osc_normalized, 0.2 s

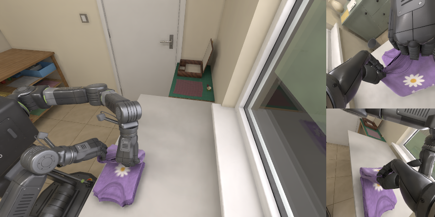R 443 61 195, 0 23 -97, 62 76 18, 0, tips 18 47 122, 21 61 127, 3 56 126, -13 49 122, -27 51 109. L 579 57 198, 0 25 -97, 0 97 25, 0, tips 16 -33 124, 21 -48 125, 4 -47 125, -13 -47 122, -28 -49 109. Base. Camera 763 -232 749, -11 74 -66, 99 16 1

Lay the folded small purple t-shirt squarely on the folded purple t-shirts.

[0.000, -0.046, 0.000, 0.041, 0.002, -0.015, 1.00, 0.000, 0.000, 0.000, 0.000, 0.000, 0.000, 0.000, 0.000, 0.000, 0.000, 0.000, 0.000, 0.000, 0.000, 0.000, -0.004, -0.055, -0.001, 0.029, -0.008, 0.013, 1.00, 0.000, 0.000, 0.000, 0.000, 0.000, 0.000, 0.000, 0.000, 0.000, 0.000, 0.000, 0.000, 0.000, 0.000, 0.000, 0.000, 0.000, 0.000]
